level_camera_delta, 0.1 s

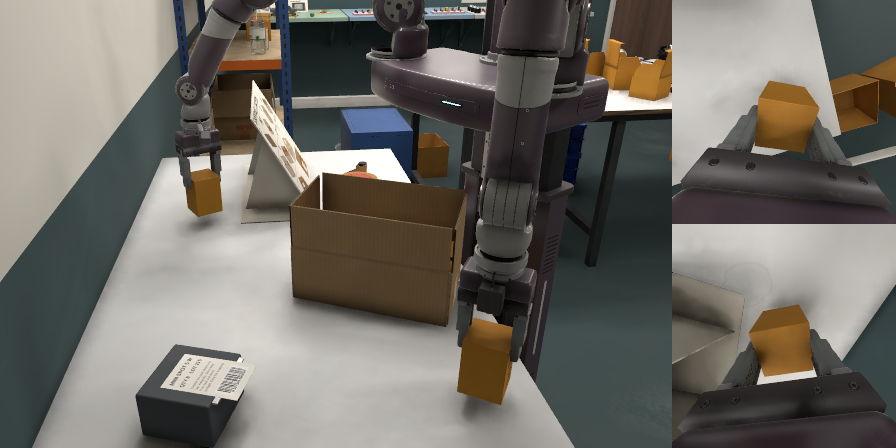R -327 525 1347, -1 100 1, -82 0 -57, 65. L 219 528 702, 0 100 1, 90 0 -44, 65. Base. Camera 1397, 0 43 90, 100 1 0

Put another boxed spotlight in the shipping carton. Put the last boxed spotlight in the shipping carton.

R515462462499479499492 L464470526500521500492 B500500500
